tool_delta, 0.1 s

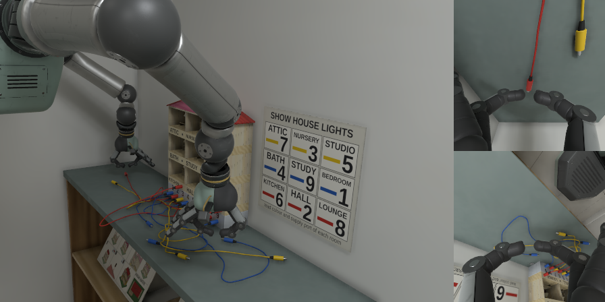R -6 410 835, 4 97 25, -98 0 17, 12, tips 0 -16 129, 23 102 129, 0 14 131, -23 103 129. L -390 498 1606, -7 97 24, -91 3 -40, 11, tips 0 16 129, 23 -102 129, 0 -14 131, -23 -101 131. Base. Camera 542, 1 25 97, 100 -4 0

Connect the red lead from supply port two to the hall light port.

R500500500500500500499t500500500i500499501m500500500r500501500 L499501510501500504501t500501500i500500500m500500500r500498498 B500500500
